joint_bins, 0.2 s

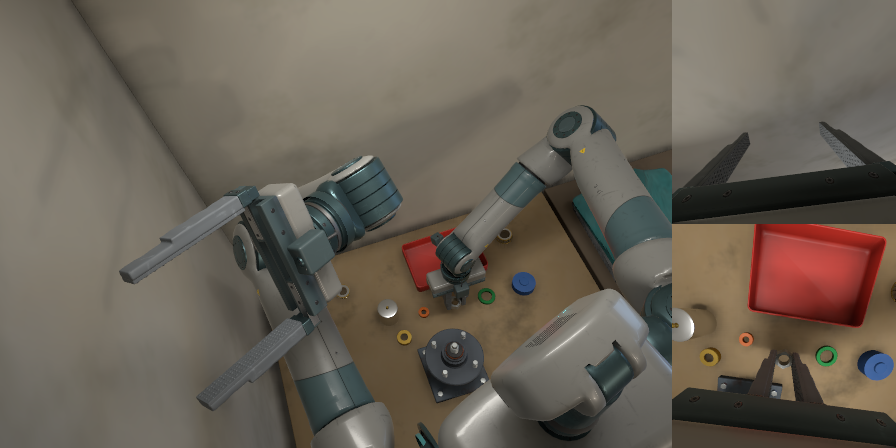R joints 81 27 -125 113 -116 59 -72, 457 -129 46, -1 0 -100, -20 -98 0, 27. L joints 91 0 -26 125 -111 -83 -166, 238 322 946, -36 88 30, -60 3 -80, 128. Torso joints 857. Camera -9 212 1379, 53 -12 -84, -45 -88 -16

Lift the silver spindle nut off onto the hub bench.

120 128 129 121 124 126 126 0 128 128 128 128 128 128 128 255 128
